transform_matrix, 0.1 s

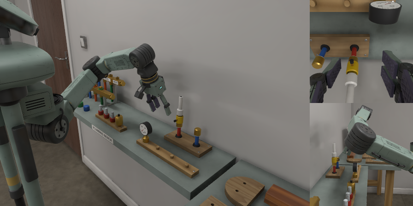R 601 -214 174, 40 -2 -92, 6 100 0, 65. Camera -35 -783 542, 67 64 -37, 69 -72 1
matrix: -0.914 0.065 0.400 0.601 0.060 0.998 -0.025 -0.214 -0.401 0.002 -0.916 0.174; gripper: 0.065

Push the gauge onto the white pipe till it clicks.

matrix: -0.911 0.067 0.408 0.554 0.060 0.998 -0.028 -0.186 -0.409 -0.001 -0.913 0.157; gripper: 0.070
